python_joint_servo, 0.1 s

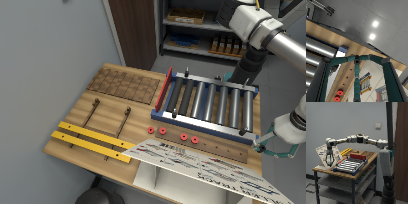R joints 104 13 -100 64 100 -86 55, 743 -49 90, 1 0 -100, 100 -9 1, 14, tips 0 -12 199, 11 7 199, -13 8 199. Torso joints 270. Base. Camera 1037 -318 683, -52 -24 -82, -32 94 -7
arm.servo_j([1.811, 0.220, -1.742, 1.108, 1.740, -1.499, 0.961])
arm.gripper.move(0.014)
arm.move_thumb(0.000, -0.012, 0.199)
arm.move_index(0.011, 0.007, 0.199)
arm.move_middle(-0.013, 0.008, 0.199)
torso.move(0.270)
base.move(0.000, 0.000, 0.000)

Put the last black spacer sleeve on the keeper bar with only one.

arm.servo_j([1.878, 0.372, -1.726, 1.424, 1.762, -1.520, 1.122])
arm.gripper.move(0.000)
arm.move_thumb(0.000, -0.002, 0.196)
arm.move_index(-0.001, 0.000, 0.194)
arm.move_middle(0.001, -0.002, 0.193)
